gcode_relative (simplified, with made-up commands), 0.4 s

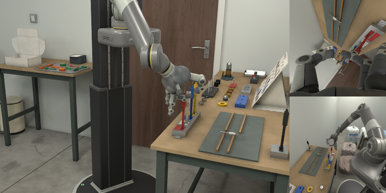R 608 -4 186, 3 78 -63, -63 -47 -61, 17, tips 0 -21 158, 30 124 158, 0 19 160, -30 125 157. Base. Camera 1550 -913 556, -79 55 -28, 57 82 2

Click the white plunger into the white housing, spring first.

G91 G1 X23.0 Y21.9 Z-11.2 A-9.7 B-4.5 C13.2 S18.8
M100 (thumb) 0.0 -1.1 -0.1
